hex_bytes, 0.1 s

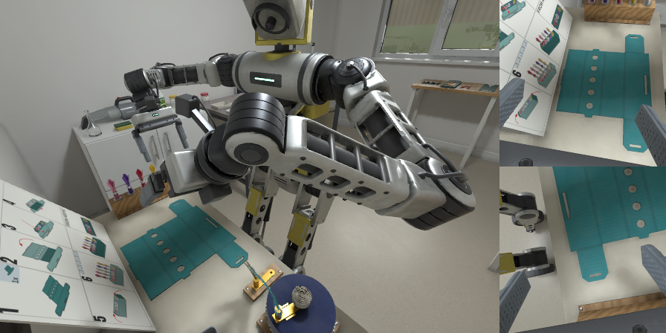R -261 295 621, 28 91 -31, -73 0 -69, 110. L -126 228 321, -61 66 43, 72 24 65, 110. Base. Camera 1294, -2 50 86, 100 4 0

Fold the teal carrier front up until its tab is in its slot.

8008008008008008000008AB7D793C7A57CE7A6000800800800
